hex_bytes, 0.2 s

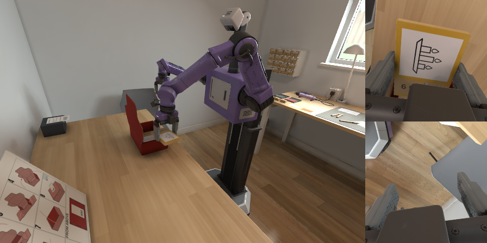R -137 432 1322, 0 100 0, -97 0 23, 94. L -64 442 724, -5 100 -2, -78 -5 -63, 89. Base. Camera 579, 2 45 89, 100 -3 0

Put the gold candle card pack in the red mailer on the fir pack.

8008008008008008000105577B584E83680D8A2146800800800
